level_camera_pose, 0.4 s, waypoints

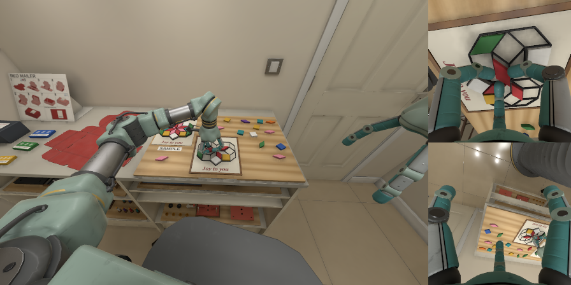R 337 226 170, 0 100 0, -96 0 27, 142, tips 0 -82 147, 71 41 147, -71 41 147. L -21 488 470, 0 100 0, -34 0 94, 22, tips 0 22 133, 14 -8 132, -15 -9 133. Base. Camera 524, 0 68 73, 100 0 0
R584556292500600500404500527142t500500500i500500500m500500500 L495622368500600500466500594022t500500500i500500500m500500500 B500500500

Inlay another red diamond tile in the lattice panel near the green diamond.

R584557292500600500404500527142 L495624367500600500464500593007t500497499i499502499m502503499
